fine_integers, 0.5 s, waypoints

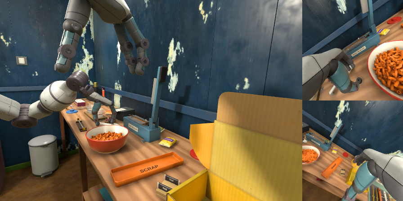R 577 -352 359, 0 0 -100, 100 0 0, 119, tips 21 -14 152, 30 130 154, 6 130 155. L 738 137 78, 0 -1 -100, -100 0 0, 54, tips 22 -21 153, 34 -97 155, 9 -95 155. Base. Camera 472 -652 345, 58 79 -18, 81 -59 2
57732,-35235,35926,-22218,-22208,6,11900,2130,-1359,15191,2994,12959,15360,576,13026,15452,73808,13725,7845,22208,-22132,159,5418,2153,-2139,15338,3354,-9713,15483,927,-9481,15458,0,0,0

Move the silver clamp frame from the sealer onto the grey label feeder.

57738,-35251,35915,-22216,-22207,0,11900,2125,-1353,15192,2996,12954,15362,572,13023,15453,81755,10918,13300,22263,-22183,223,5253,2111,-2211,15337,3354,-9464,15483,931,-9475,15462,6,-4,-3
